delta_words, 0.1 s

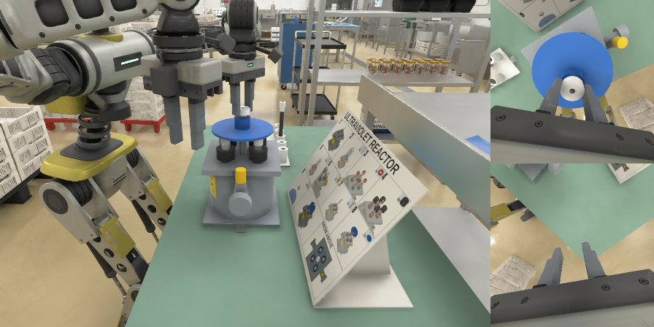R -90 191 462, 0 100 0, 85 0 -52, 32. L -6 236 760, 0 100 0, -67 0 -74, 34. Base. Camera 523, 0 45 89, 100 -1 0

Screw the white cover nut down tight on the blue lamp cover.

R right 0 L right 1 cw 26 close 34
